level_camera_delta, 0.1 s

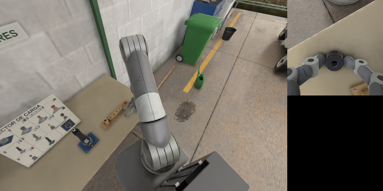R -44 918 553, 0 100 0, -93 0 -37, 35, tips 0 -31 175, 30 122 159, 0 27 178, -30 125 156. Base. Camera 942, 0 80 60, 100 0 0

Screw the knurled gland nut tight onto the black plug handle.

R500495500500500500483t500504500i500503497m500496500r500501500 B500500500
